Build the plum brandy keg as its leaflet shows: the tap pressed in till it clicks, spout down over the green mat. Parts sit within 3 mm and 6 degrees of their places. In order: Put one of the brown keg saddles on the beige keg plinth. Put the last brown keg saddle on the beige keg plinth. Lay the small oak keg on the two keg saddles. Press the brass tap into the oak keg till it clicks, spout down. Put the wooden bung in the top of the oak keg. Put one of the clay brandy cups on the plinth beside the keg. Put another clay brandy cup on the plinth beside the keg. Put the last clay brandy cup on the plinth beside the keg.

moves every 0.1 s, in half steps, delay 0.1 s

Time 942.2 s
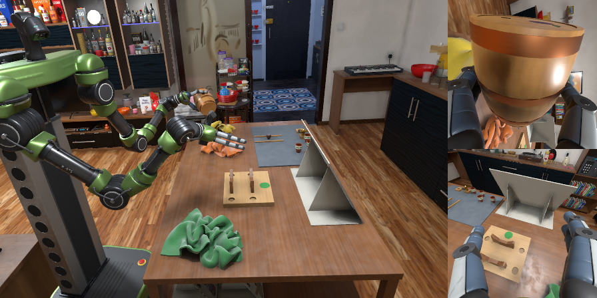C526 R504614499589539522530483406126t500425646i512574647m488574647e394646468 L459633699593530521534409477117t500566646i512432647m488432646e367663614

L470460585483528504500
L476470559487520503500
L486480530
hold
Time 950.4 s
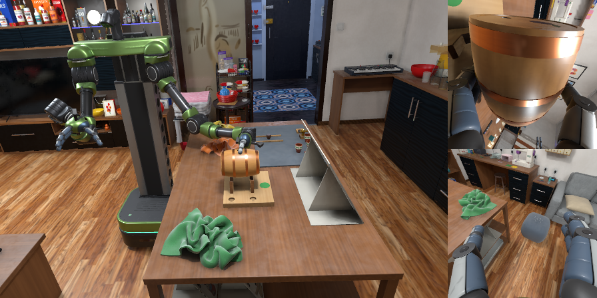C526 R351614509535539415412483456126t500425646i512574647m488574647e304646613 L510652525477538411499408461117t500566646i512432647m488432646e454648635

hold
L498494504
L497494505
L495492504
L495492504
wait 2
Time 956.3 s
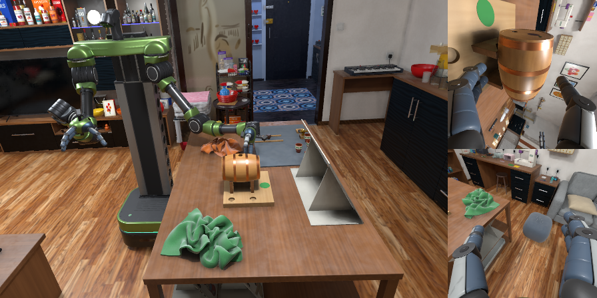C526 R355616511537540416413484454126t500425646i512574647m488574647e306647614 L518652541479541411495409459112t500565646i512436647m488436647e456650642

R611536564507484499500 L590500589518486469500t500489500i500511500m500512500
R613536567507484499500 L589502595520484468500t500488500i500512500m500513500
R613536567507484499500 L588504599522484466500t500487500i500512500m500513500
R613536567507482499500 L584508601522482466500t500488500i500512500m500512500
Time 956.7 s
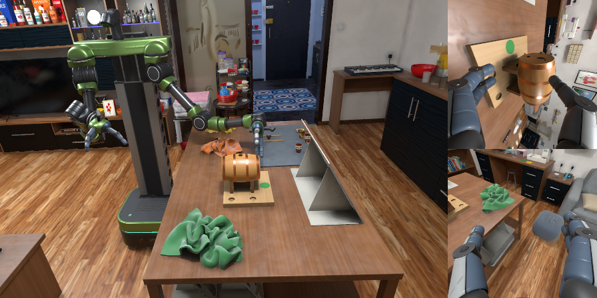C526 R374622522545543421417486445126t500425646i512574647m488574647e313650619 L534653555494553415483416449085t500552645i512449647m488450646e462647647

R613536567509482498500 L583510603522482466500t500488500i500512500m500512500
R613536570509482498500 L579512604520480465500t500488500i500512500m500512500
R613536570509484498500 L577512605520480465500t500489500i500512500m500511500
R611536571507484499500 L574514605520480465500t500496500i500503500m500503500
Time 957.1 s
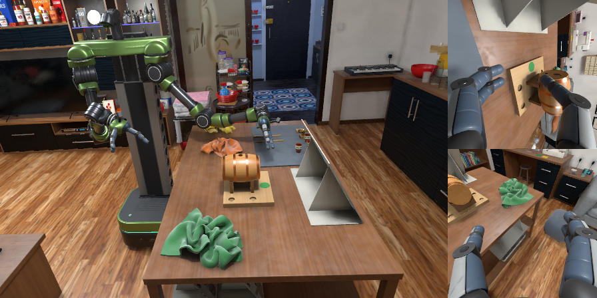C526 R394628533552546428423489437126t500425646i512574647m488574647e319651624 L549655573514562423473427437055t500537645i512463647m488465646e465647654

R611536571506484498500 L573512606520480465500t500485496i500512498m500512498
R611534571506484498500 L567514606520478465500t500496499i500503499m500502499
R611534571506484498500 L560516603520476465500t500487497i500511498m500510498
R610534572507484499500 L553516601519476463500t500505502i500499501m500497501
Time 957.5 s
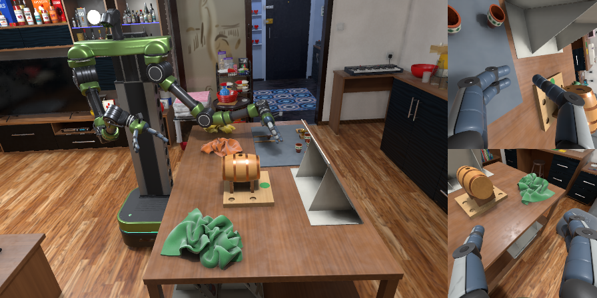C526 R414635545559549435429492430126t500425646i512574647m488574647e326652629 L562658591536565433468441425033t500524644i512473646m488475645e465648660

R610534572507484499500 L548518598519476463500
R610534575507484499500 L544518596519476463500i500496501
R610534575507484499500 L542520595520474465500
R605532574506484498500 L540518594519474466500
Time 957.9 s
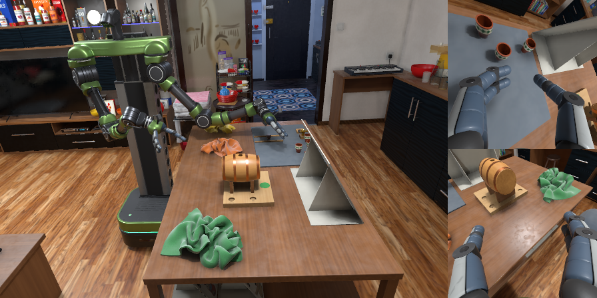C526 R433641557565551443436496423126t500425646i512574647m488574647e334650633 L572661608558562447468457415038t500528645i512473646m488473646e461652665

R599530569506484498500 L538518593517474465500
R580526558504488499500 L537518591517474465500
R560516544504492499500 L536520590519474463500
R533510527 L536520587520474465500
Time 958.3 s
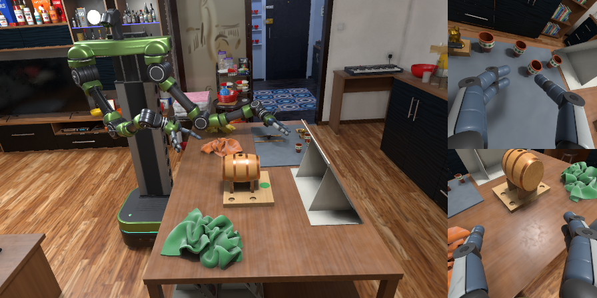C526 R451647569569552451443499418126t500425646i512574647m488574647e341647635 L580664624577553464475473407040t500529645i512472647m488472646e456656669

L535520586520474465500
R501498504500498500500 L535522583519474466500
L534524576519474466500
L538524565517474467500
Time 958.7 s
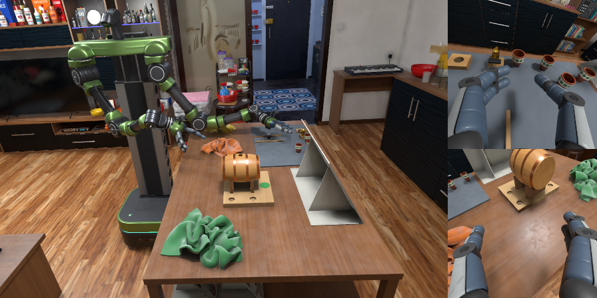C526 R455648572570553453444500417126t500425646i512574647m488574647e343646636 L586668639590539481485488402040t500529645i512472647m488472646e453659671

L539524550515476472500
L538520533511482478500
L535514520
L528508508503494495500
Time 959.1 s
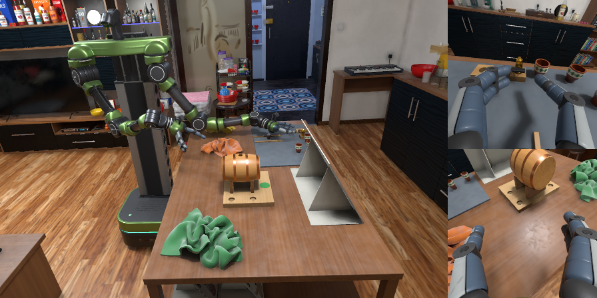C526 R455648572571553453445500417126t500425646i512574647m488574647e343646636 L594672648597523497497499400040t500529645i512472647m488472646e453658672

L518504506
L508500501
hold
hold
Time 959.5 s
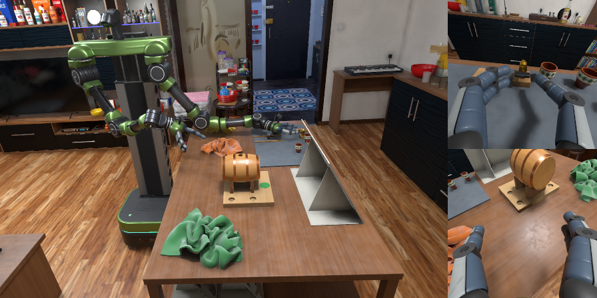C526 R455648572571553453445500417126t500425646i512574647m488574647e343646636 L598673649598521500500500400040t500529645i512472647m488472646e457656671

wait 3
R497498503
hold
hold
L510500502499502498500
L523502502
L538504502499504498500
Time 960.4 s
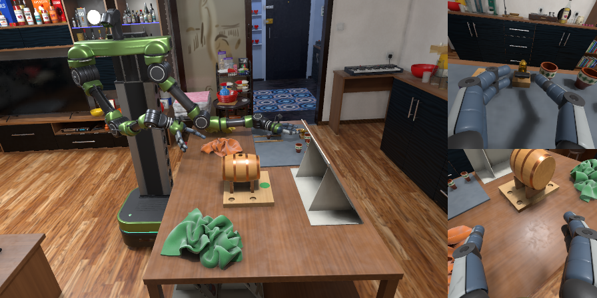C526 R455648572571553453445500417126t500425646i512574647m488574647e343646636 L599674649598521500500500400040t500529645i512472647m488472646e457656671

L545504501
L540504501
L530502501
L517500502
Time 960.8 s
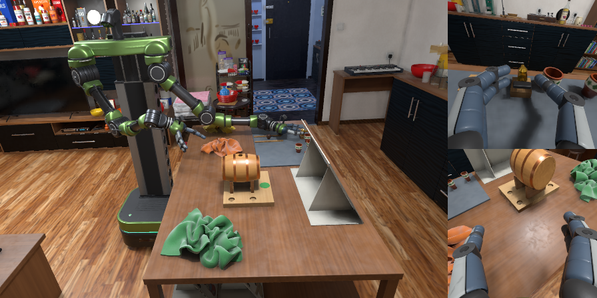C526 R455648572571553453445500417126t500425646i512574647m488574647e343646636 L606675649598520498498500400040t500529645i512472647m488472646e466649671

L510498502
L504498502
hold
hold
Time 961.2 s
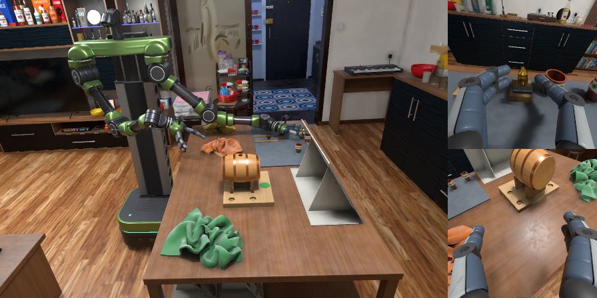C526 R455648572571553453445500417126t500425646i512574647m488574647e343646636 L608675649598520498498500400040t500529645i512472647m488472646e469646671

hold
L498498501t500496500i500504500m500504500
Lt500495500i500505500
L500498503t500495500i500505500m500504500
Lt500495500i500505500m500504500
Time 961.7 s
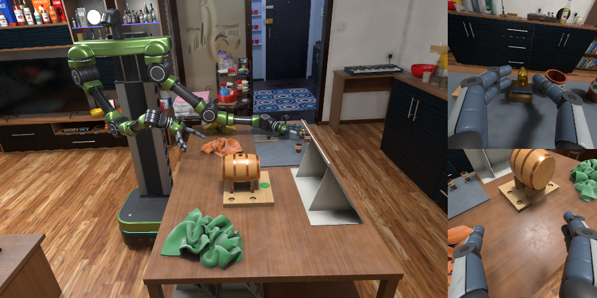C526 R455648572571553453445500417126t500425646i512574647m488574647e343646636 L609675649598520498498500400033t500525645i512476646m488475646e469645671

Lt500495500i500505500m500504500
Lt500495500i500505500m500504500
Lt500495500i500505500m500504500
Lt500495500i500505500m500504500
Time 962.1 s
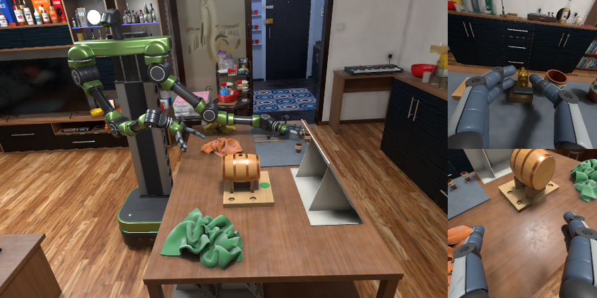C526 R455648572571553453445500417126t500425646i512574647m488574647e343646636 L609676649598520498498500400022t500519645i512482647m488479646e470645671

Lt500495500i500505500m500504500
Lt500495500i500505500m500504500
Lt500499500i500505500m500504500
Li500500499m500504501
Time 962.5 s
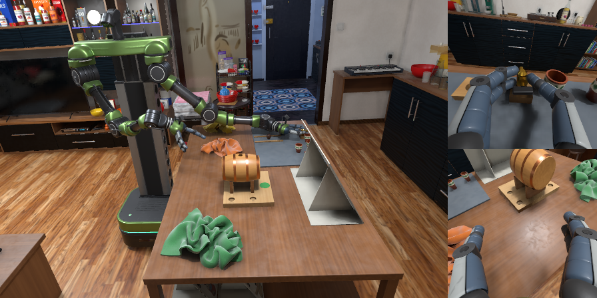C526 R455648572571553453445500417126t500425646i512574647m488574647e343646636 L609676649598520498498500400013t500515646i512486647m488484646e470645671

Lt500500499i500500499m500504500
Lt500491497i500507498m500504498
Lt500480491i500516494m500512494
Lt500472485i500523490m500520490
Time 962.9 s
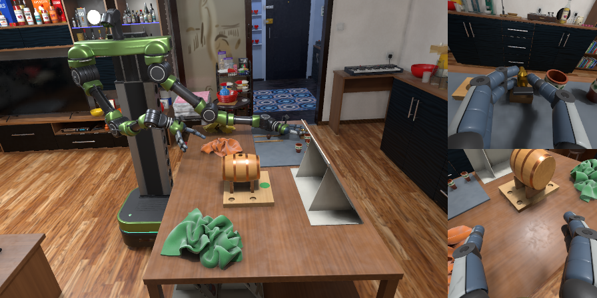C526 R455648572571553453445500417126t500425646i512574647m488574647e343646636 L609676649598520498498500400011t500514645i512487647m488486646e470645671

Li500523489m500521490
Lm500520491
hold
R497486503497500497500 L496482501
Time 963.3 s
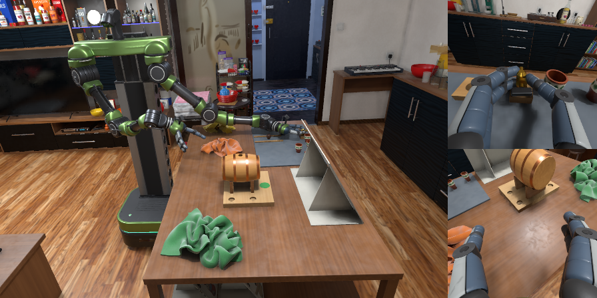C526 R455648572571553453445500417126t500425646i512574647m488574647e343646636 L609676649598520498498500400008t500512644i512487646m488486646e470645671

R497474503496500495500 L496464501
R495454504494500492500 L493436495500504503500
R495442504491500489500 L490414488499510508500
R495440504491500489500 L479404468497520515500
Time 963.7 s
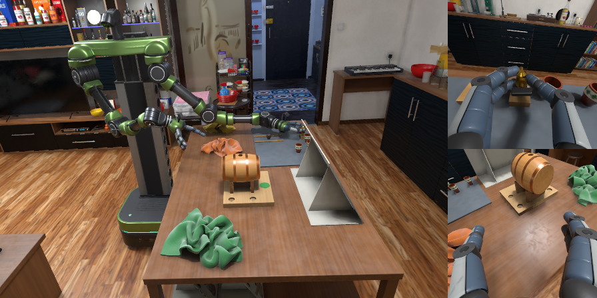C526 R455643572572550452445499417126t500425646i512574647m488574647e343646636 L608670649598521497497500400008t500512644i512487646m488486646e468646671

R495450504492500491500 L468408449496526524500
R497468503 L457424426496530529500
R497484503 L453440409498532533500
L450458396498532533500
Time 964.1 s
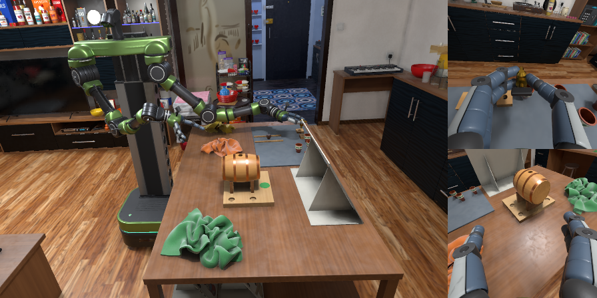C526 R455636572574545450445499417126t500425646i512574647m488574647e343646636 L603655639592534482482497402008t500512644i512487646m488486646e468646671

L449468389498530533500
L447476386498530533500
L447478386498530533500t500476487i500524489m500521490
L445478384498530533500
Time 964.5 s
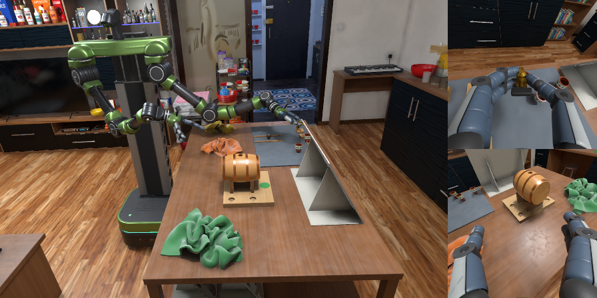C526 R455635572574545450445499417126t500425646i512574647m488574647e343646636 L594651619579551467466491406008t500512644i512487646m488486646e471643666

L444482386498528533500
L445482390499526530500
L447484399500526528500
L455486418501522523500
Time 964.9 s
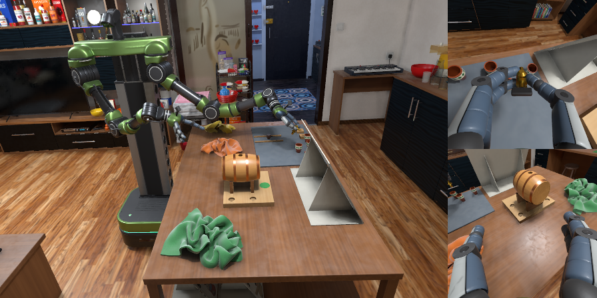C526 R455635572574545450445499417126t500425646i512574647m488574647e343646636 L585649599562564455454483413008t500512644i512487646m488487646e475637659

L466488440500516518500
L479492465
hold
L495496497498502501500
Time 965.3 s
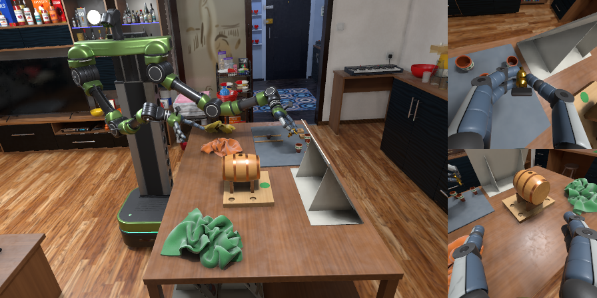C526 R455635572574545450445499417126t500425646i512574647m488574647e343646636 L579648589552570450449479417008t500512644i512487646m488487646e478632654

hold
hold
hold
B503499502
B509497506
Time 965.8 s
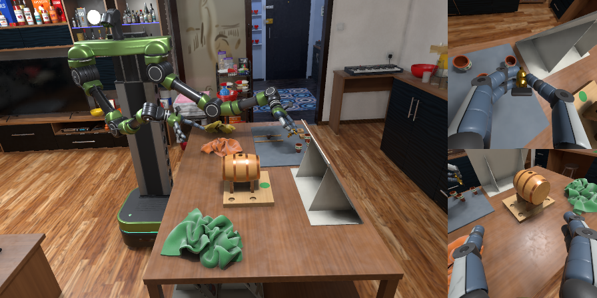C526 R455635572574545450445499417126t500425646i512574647m488574647e343646636 L579648589551570449448478417008t500512644i512487646m488487646e478632654

B517494511
B525491516
B532488520
L496496498 B539486524
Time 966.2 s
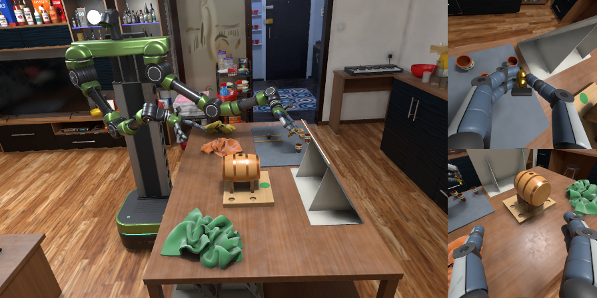C526 R456635570576545452447498415126t500425646i512574647m488574647e342646630 L580648590552570451451478416008t500512644i512487646m488487646e477632651

B545484528
B550482532
Lt500477488 B555480535
B559479537
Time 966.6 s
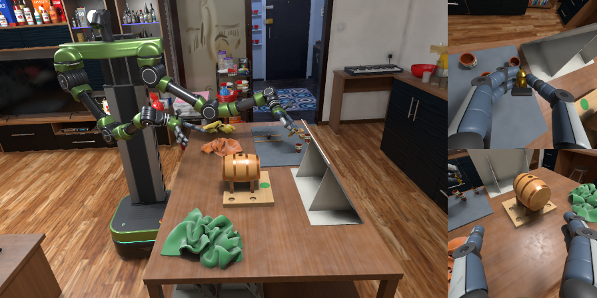C526 R458635560579545458454499411126t500425646i512574647m488574647e340646612 L580647590556570455457478412008t500512644i512487646m488487646e473632644

B563479539
R498498501 B565478541
B567478542
B567477543
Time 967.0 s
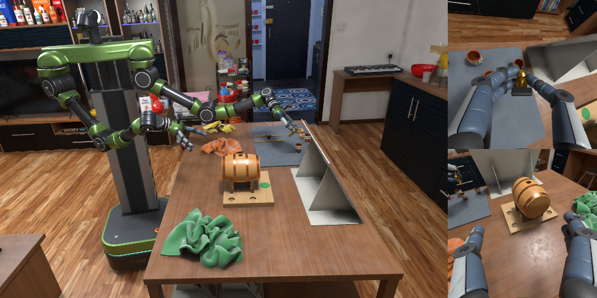C526 R463635548583545467464499407126t500425646i512574647m488574647e340646586 L581647591561570462467478408008t500512644i512487646m488487646e469632632

B567477543
B566477542
B565478540
B562479538
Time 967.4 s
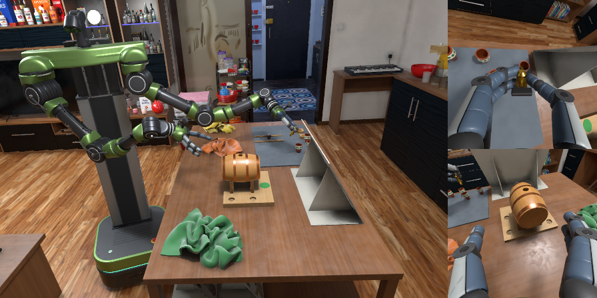C526 R471635536587545478476499403126t500425646i512574647m488574647e344646558 L582647593565570470479478405008t500512644i512487646m488487646e466632620

B558480537
B553482534
B548483531
B542485527
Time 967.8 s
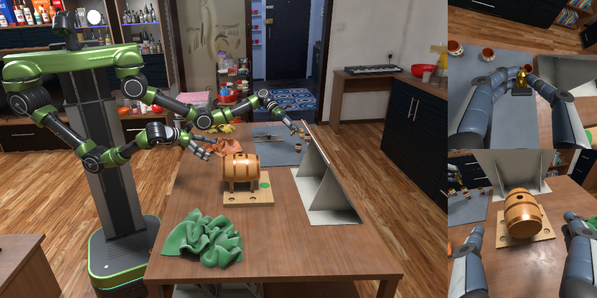C526 R478636525589545487486499401126t500425646i512574647m488574647e350646534 L583648594568570477489478403008t500512644i512487646m488487646e464632609

Lt500477489i500524488m500522489 B536487523
B529490518
B522492514
B514495509
